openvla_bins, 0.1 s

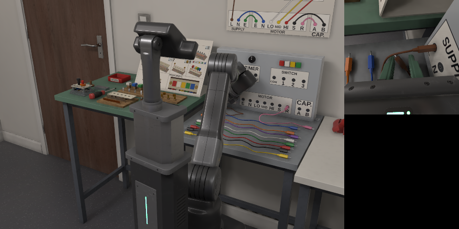R 232 -52 1809, -53 48 69, 57 -40 72, 29. Base. Camera 671, -2 -92 -38

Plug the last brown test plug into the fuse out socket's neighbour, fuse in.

128 130 129 128 128 128 68 128 128 128
